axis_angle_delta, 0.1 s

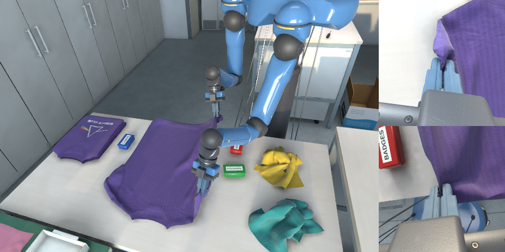R 313 24 910, 16 46 -87, 75 -63 -20, 4. L 585 433 904, 32 22 -92, 56 -83 0, 6. Base. Camera 792 990 1713, -24 -74 -63, -92 37 -8

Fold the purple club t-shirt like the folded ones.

right position: 0.1 -0.2 0.2; rotation: 0.98 0.05 0.20 0.8; gripper: 0.0
left position: 0.2 -0.3 0.2; rotation: 0.38 -0.92 0.05 0.6; gripper: 0.7
base: 0.0 0.0 0.0
